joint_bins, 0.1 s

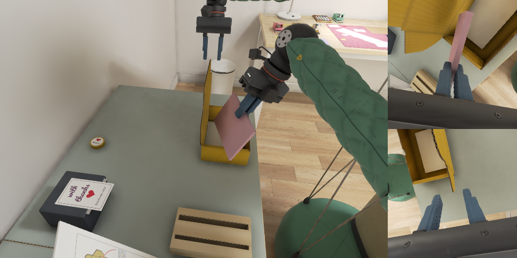R joints 32 43 -48 107 65 -84 -43, 680 -185 985, -3 31 -95, 100 -1 -3, 36. L joints 24 33 -62 121 11 -95 -4, 576 69 944, 43 8 -90, -84 -34 -43, 7. Torso joints 945. Base. Camera 637 595 1328, 10 -75 -65, -99 -14 2

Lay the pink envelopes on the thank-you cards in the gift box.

128 128 128 128 128 128 128 83 131 125 121 126 122 132 120 1 128 128 128 128
